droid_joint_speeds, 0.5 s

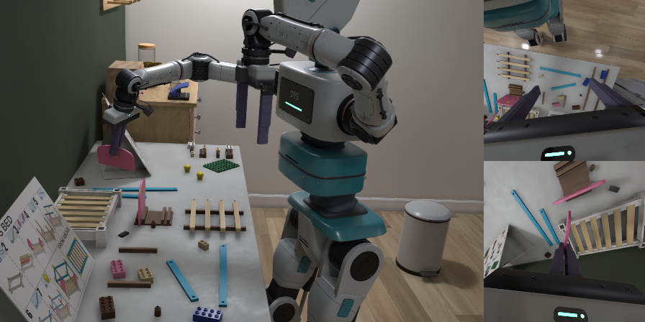R joints 96 40 -98 73 -104 90 -99, 596 -360 215, 13 -31 -94, 75 65 -11, 5. L joints 134 40 -98 111 129 -97 71, 341 152 418, 0 0 -100, 0 100 0, 128. Torso joints 388. Base. Camera 840 1293 772, -37 -87 -33, -93 37 6

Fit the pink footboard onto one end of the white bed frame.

[-0.17, -0.11, -0.05, -0.48, -0.08, -0.41, -0.95, 1.00, 0.00, 0.00, 0.00, 0.00, 0.00, 0.00, 0.00, 0.00, 0.000, 0.000, 0.000, 0.000]
